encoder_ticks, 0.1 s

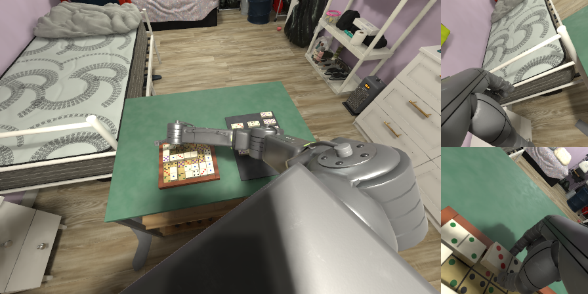R joints 40 24 -61 80 9 -74 77, 577 -148 779, 0 0 -100, 91 -42 0, 14, tips 13 20 104, 13 57 106, 5 38 53, -8 36 47, -19 35 43. L joints -55 89 75 126 80 -76 36, 434 365 1134, 0 0 -100, -100 0 0, 81, tips 13 10 103, 18 -89 104, 3 -90 105, -11 -90 102, -24 -88 86. Torso joints 759. Base. Head -35 57. Camera 111 -39 1416, 45 -31 -84, -57 -82 0
2498,2320,1355,2953,2152,1205,2930,14,13,20,104,13,57,106,5,38,53,-8,36,47,-19,35,43,1420,3059,2899,3476,2955,1185,2454,81,13,10,103,18,-89,104,3,-90,105,-11,-90,102,-24,-88,86,759,0,0,2048,1653,2695

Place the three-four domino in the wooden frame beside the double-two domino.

2488,2318,1352,2936,2145,1232,2933,0,13,31,102,14,46,103,5,38,53,-9,35,48,-18,35,43,1420,3060,2899,3476,2955,1185,2455,81,13,10,103,18,-89,104,3,-90,105,-11,-90,102,-24,-88,86,759,0,0,2048,1654,2695
